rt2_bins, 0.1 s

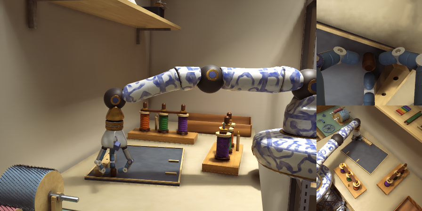R 682 222 805, 2 1 -100, 100 -1 2, 33, tips 0 -25 133, 21 12 133, -21 12 133. Base. Camera 257 1192 1189, 27 -95 -14, -96 -27 2

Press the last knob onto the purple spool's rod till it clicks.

0 128 128 128 128 128 128 194 128 128 128 128 128 128 128 128 128 128 128 128
